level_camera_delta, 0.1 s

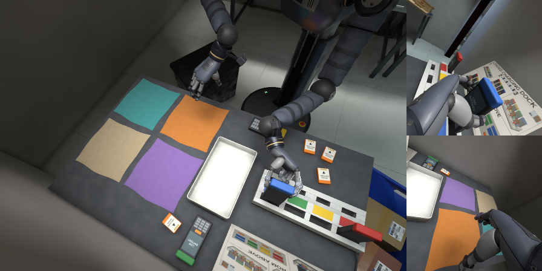R -23 691 584, 0 100 0, -82 0 -58, 96, tips 15 -12 123, 21 106 124, 4 106 125, -13 107 122, -28 104 102. L 201 710 183, -44 21 -88, -89 0 45, 63, tips 15 -8 124, 24 -85 125, 6 -86 125, -10 -43 56, -22 -42 51. Base. Camera 891, -5 88 48, 100 6 0

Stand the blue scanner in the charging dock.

R501500500 L500509500500500500485t502481498i500510499m500509498r500500500l500500500
